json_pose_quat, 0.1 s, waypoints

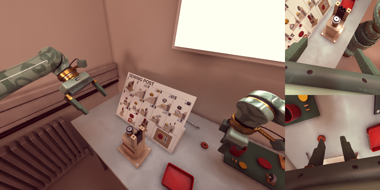R 402 -309 135, 1 1 -100, -78 62 0, 36. L 505 209 261, -19 -62 -76, -96 29 0, 110. Base. Camera 172 3 544, 81 3 -59, 3 -100 0
{"right": {"position": [0.402, -0.309, 0.135], "rotation": [0.007, -0.433, 0.901, 0.004], "gripper": 0.036}, "left": {"position": [0.505, 0.209, 0.261], "rotation": [0.280, 0.557, -0.754, 0.206], "gripper": 0.110}, "base": [0.000, 0.000, 0.000]}

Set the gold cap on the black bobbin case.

{"right": {"position": [0.388, -0.408, 0.105], "rotation": [0.006, -0.380, 0.925, 0.001]}, "left": {"position": [0.504, 0.209, 0.260], "rotation": [0.277, 0.564, -0.752, 0.203]}}
